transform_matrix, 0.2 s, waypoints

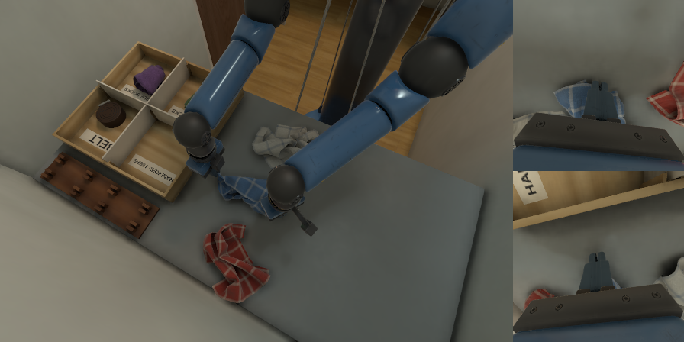R 500 -224 51, 0 0 -100, -100 0 0, 2. L 508 -1 36, 0 0 -100, 84 -54 0, 2. Base. Camera 665 47 731, -31 -22 -93, -49 87 -4
right matrix: -0.004 -1.000 0.004 0.500 -1.000 0.004 0.004 -0.224 -0.004 -0.004 -1.000 0.051; gripper: 0.002
left matrix: 0.543 0.840 0.004 0.508 0.840 -0.543 0.000 -0.001 0.003 0.003 -1.000 0.036; gripper: 0.002
base: 0.000 0.000 0.000

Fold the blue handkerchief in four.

right matrix: -0.004 -1.000 0.004 0.500 -1.000 0.004 0.004 -0.224 -0.004 -0.004 -1.000 0.050; gripper: 0.004
left matrix: 0.543 0.840 0.003 0.508 0.840 -0.543 0.001 0.000 0.002 0.002 -1.000 0.049; gripper: 0.000
